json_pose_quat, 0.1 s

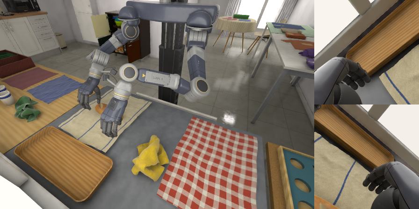R 521 -163 891, 9 0 -100, 100 -1 9, 48, tips 15 15 125, 21 78 126, 4 77 126, -13 78 122, -28 80 109. L 604 45 906, -1 0 -100, -100 7 1, 44, tips 15 -17 124, 21 -76 125, 4 -76 125, -12 -77 122, -27 -79 109. Base. Camera 880 383 1364, -69 -34 -64, -45 89 1
{"right": {"position": [0.521, -0.163, 0.891], "rotation": [0.034, 0.710, 0.702, 0.032], "gripper": 0.048, "thumb": [0.015, 0.015, 0.125], "index": [0.021, 0.078, 0.126], "middle": [0.004, 0.077, 0.126], "ring": [-0.013, 0.078, 0.122], "little": [-0.028, 0.080, 0.109]}, "left": {"position": [0.604, 0.045, 0.906], "rotation": [0.003, 0.682, -0.731, -0.004], "gripper": 0.044, "thumb": [0.015, -0.017, 0.124], "index": [0.021, -0.076, 0.125], "middle": [0.004, -0.076, 0.125], "ring": [-0.012, -0.077, 0.122], "little": [-0.027, -0.079, 0.109]}, "base": [0.000, 0.000, 0.000]}

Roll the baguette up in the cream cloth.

{"right": {"position": [0.560, -0.198, 0.884], "rotation": [0.021, 0.711, 0.703, 0.022], "gripper": 0.046, "index": [0.021, 0.077, 0.126], "middle": [0.004, 0.076, 0.125], "ring": [-0.013, 0.077, 0.122], "little": [-0.027, 0.080, 0.109]}, "left": {"position": [0.615, 0.030, 0.892], "rotation": [0.003, 0.688, -0.725, -0.001], "thumb": [0.015, -0.018, 0.124], "ring": [-0.012, -0.078, 0.122], "little": [-0.027, -0.079, 0.110]}}
